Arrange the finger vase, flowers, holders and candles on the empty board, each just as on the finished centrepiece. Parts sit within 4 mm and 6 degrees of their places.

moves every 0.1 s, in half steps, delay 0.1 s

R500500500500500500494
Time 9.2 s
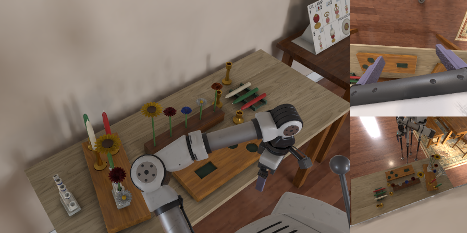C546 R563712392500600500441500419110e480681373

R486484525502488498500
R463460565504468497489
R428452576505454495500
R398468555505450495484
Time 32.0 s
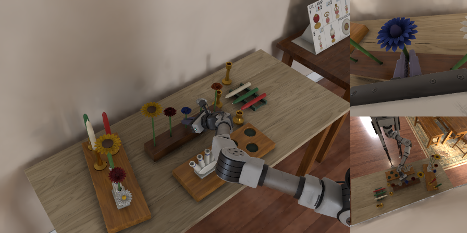C546 R504782513430550551559501580006e539712402

hold
R500470500
R500440500500502500507
R502420500e503442491
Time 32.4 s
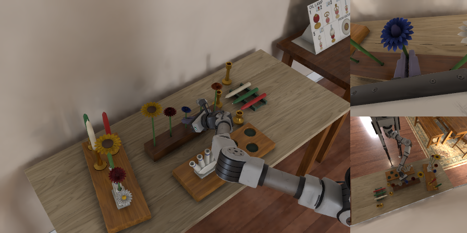C546 R504778513430550551559501580004e539712401

R506422499498500502500e505444491
R527418491493500507500e509436494
R551414481490500512500e513428494
R576412470485500519500
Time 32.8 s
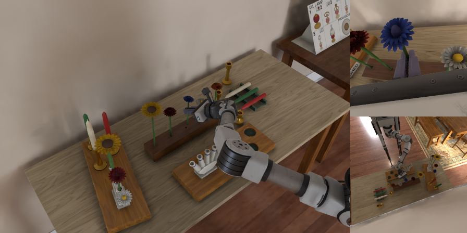C546 R507762511429549550560505580005e539700399

R589418462483500521500
R599440450482500524500e514458498
R600464436482498524500e501492496
R602488423482498526500e496508499
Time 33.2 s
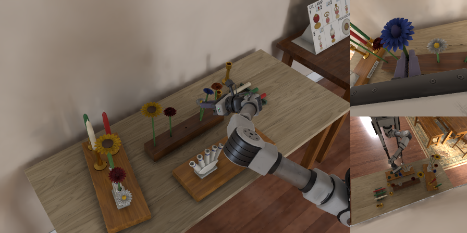C546 R526747503422544545558522578005e543686398

R605502416482498526500
R609510414482500524500
R603510419483500521500
R566508446488498514500
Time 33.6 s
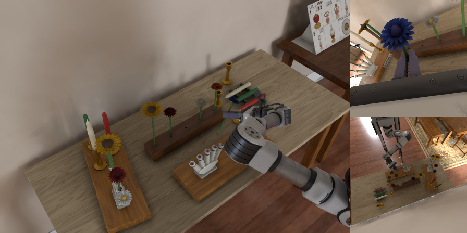C546 R547747486416535541553541574005e544686400

R526504477
hold
hold
hold
hold
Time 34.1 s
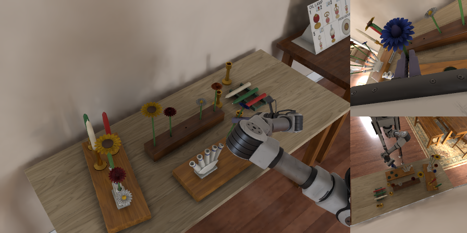C546 R553748481414533539550546573005e546686404

hold
R500502502
hold
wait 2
R486492478500500502500
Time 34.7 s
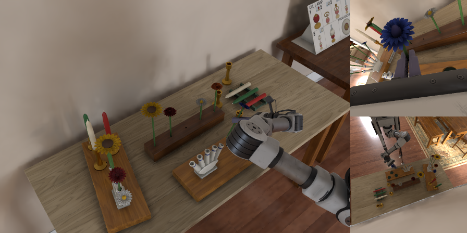C546 R553748482414533539550546573005e546686404

R471486461
R471492462
R480506477
R488520490500500500500
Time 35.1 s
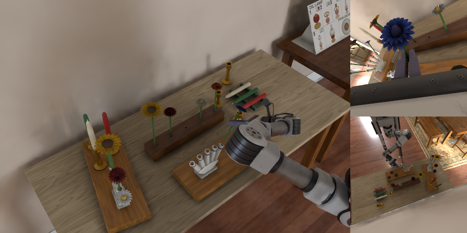C546 R548746476414532539550546573005e544683397

R488528492e495508497
R483538487e493514497
R479548483e489522494
R476556482e487528494
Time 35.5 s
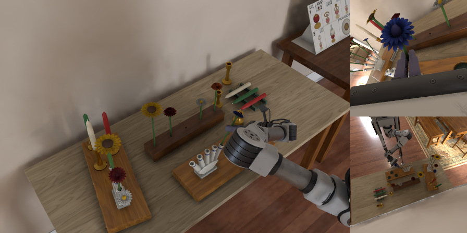C546 R545753473414532539550546573005e543685396

R477554484
R481544485
R486532490
R493518495
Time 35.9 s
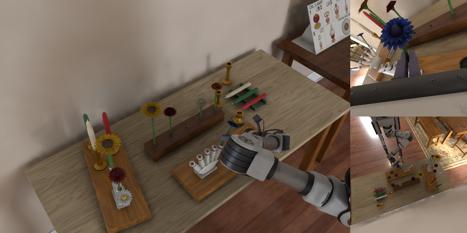C546 R541763470414532539550546573005e540691395

R498508498
hold
hold
R500500500500500500517
hold
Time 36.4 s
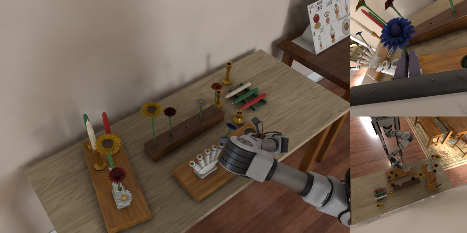C546 R540764470414532539550546573005e540692395

hold
hold
hold
hold
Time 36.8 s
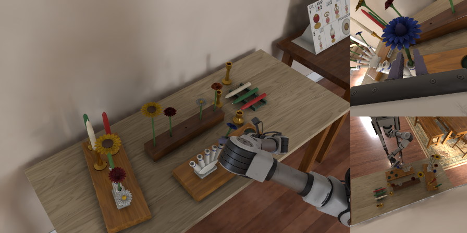C546 R540764470414532539550546573022e540692395

hold
hold
R527482491
R554468484502500500500
R567470490504500497500
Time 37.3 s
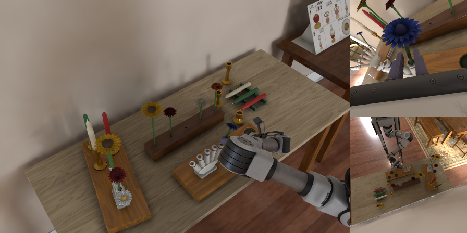C546 R544762469414532539550546573022e540692395

R562492505505496495500e512508543
R548528540508492490500e528516578
R534556579514488485500e542518600
R516552611517486483500e538528589
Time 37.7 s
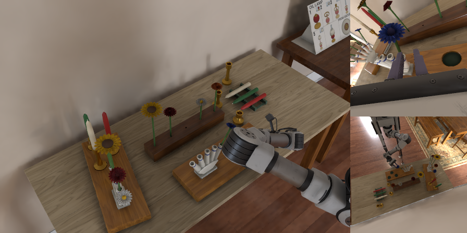C546 R555763473414535538550540577022e543693404

R502532626519486480500e530538568
R493516631519486480500e526544556
R492512636519486480500e530544556
R492512638519488480500
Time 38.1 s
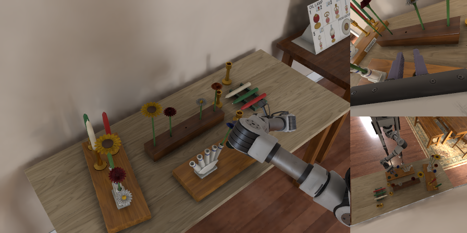C546 R555770498415541534545523586022e550700420

R492510638521488480500
R492510636519488480500
R492508627517488481500
R494506582512494488500
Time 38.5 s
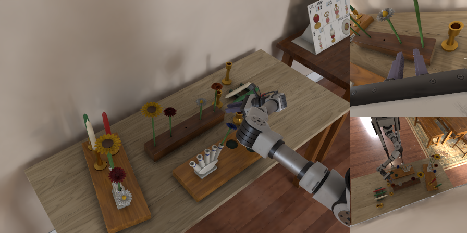C546 R554772526418548531538506592022e559710432

R496502533
R497498505
hold
hold
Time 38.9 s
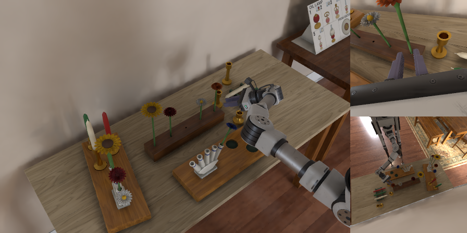C546 R553772533419550532537501593022e564714437

R477512510
R454526518
R441536523
R447534522
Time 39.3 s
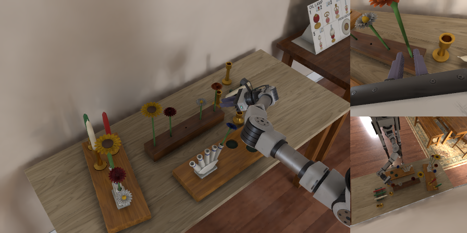C546 R547776535419549532537501593022e564715437

R456526516
R466520512
R481510507
R494504503
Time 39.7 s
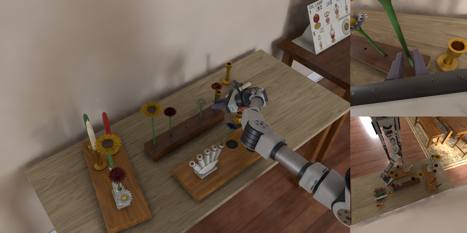C546 R539781538419549532537501593022e565720438

hold
R500500500500500500497
hold
hold
hold
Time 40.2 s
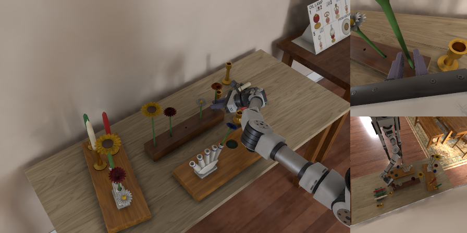C546 R539781539419549532537501593019e565720438

R500500500500500500497
hold
R500500500500500500497
hold
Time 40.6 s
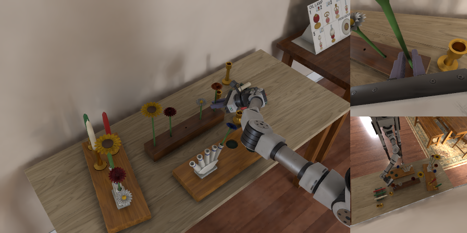C546 R539781539419549532537501593013e565720438

R500500500500500500497
hold
R500500500500500500497
hold
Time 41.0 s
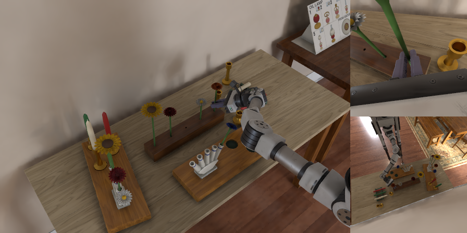C546 R539781539419549532537501593007e565720438

hold
hold
R500472500
R502442500
R500422500
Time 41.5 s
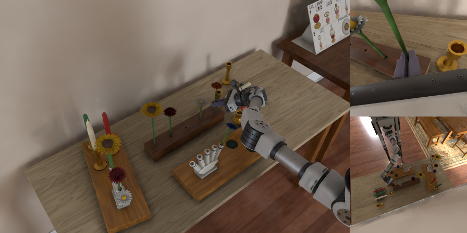C546 R539778539419549532537501593005e565720438

R499424496
R498418480496510501500
R499410460494522501500e446422436
R493402436492534503500e430404405
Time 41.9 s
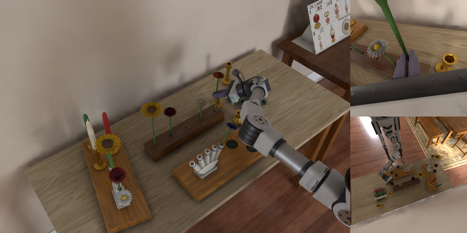C546 R539762536420550535541502591005e561710434

R492400422491540504500
R493406412489544504500
R491414406491546504500e437442349
R490426400491546504500e441472338
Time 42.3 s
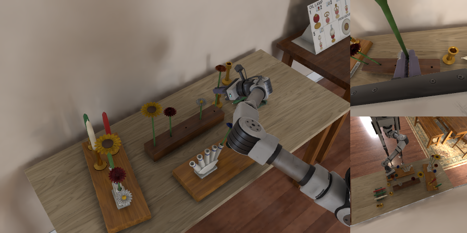C546 R538742520431551552564509576005e548691412

R487438395491544504500e448498331
R489458390489544504500e464502330
R490484384489546504500e475522326
R489508380491546504500e491528323
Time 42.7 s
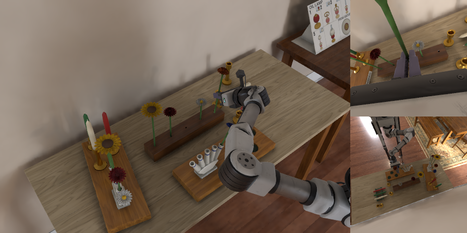C546 R536732499449554567584516552005e537688379

R488528376491546504500e511520323
R490536374491546504500e535498331
R493538379491542504500e551480353
R494524422494528503500e540480408
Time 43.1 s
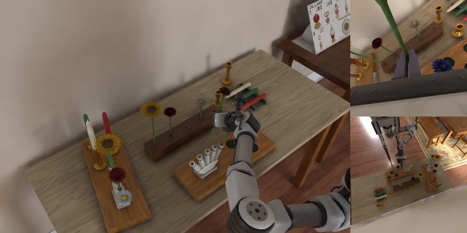C546 R534737474470558576595521522005e539691345

R496510468498512500500e520488464
R500504498e503496495
Re500498500
hold
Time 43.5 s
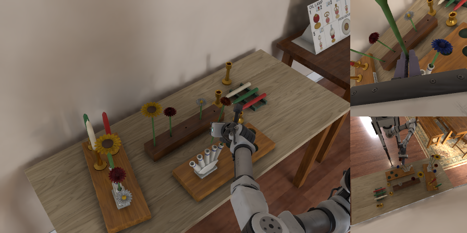C546 R534739467476559577597522513005e544688333

R511502502
R527510505
R531516505
R516522501
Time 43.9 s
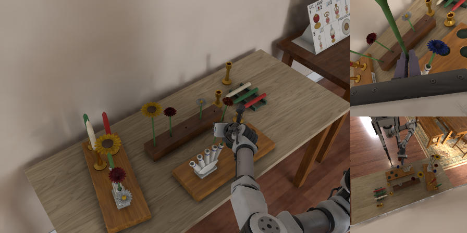C546 R537740468476559577597522513005e544689334

R502526498
R495530495
R493538493
R491548494e493534495
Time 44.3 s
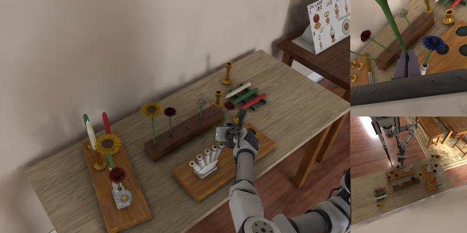C546 R538746467476559577597522513005e542695334

R488556492
R488558492
R488552492
R491540494
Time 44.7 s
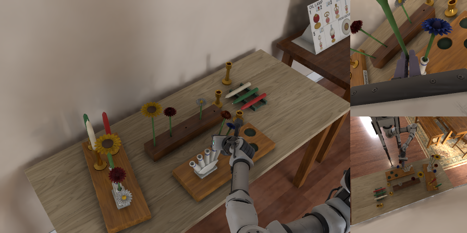C546 R536757466476559577597521513005e541703332

R495526495
hold
hold
hold
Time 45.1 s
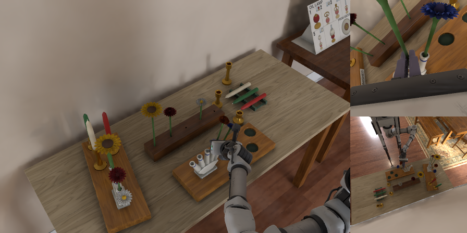C546 R535761465476559577597522513005e540709331

hold
hold
R498498500
hold
hold
hold
R500500500500500500517
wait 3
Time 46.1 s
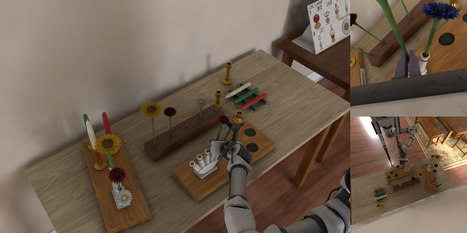C546 R534761465476559577597522513005e540708332

hold
hold
hold
hold
R509476480e513470481
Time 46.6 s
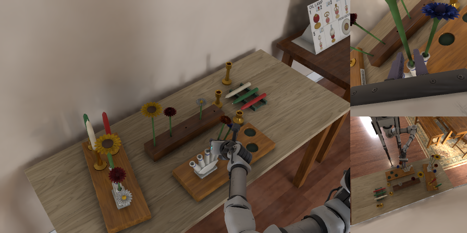C546 R534761465476559577597522513022e540708332

R515454461e527442459
R515436447502498498500
R505434446502496498500
R476424443503490495500
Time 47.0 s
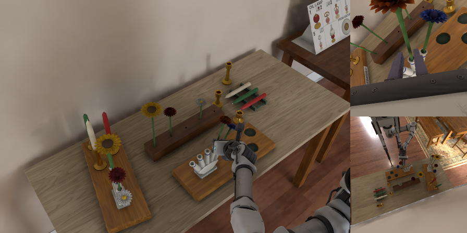C546 R537753458476559577597521514022e545699325

R447418442505484495500e557450443
R427428456507480495500e539478458
R419452476509480494500e515500483
R408488508509480494500e482520513
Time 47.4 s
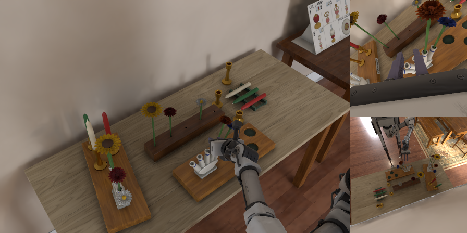C546 R528738447470557577595517524022e555689314

R400518534509480494500
R400546552507480495500
R405566558507478495500
R415580560507478495500
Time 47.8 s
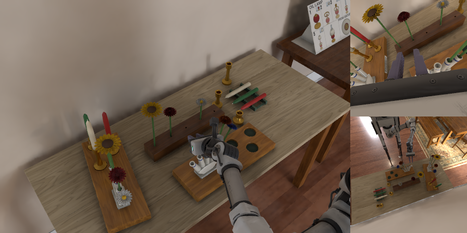C546 R509740452462554575592512538022e548697320

R423588560507478495500e453606569
R427592560507478495500
R428594562507478495500
R428596562507478495500e480598581
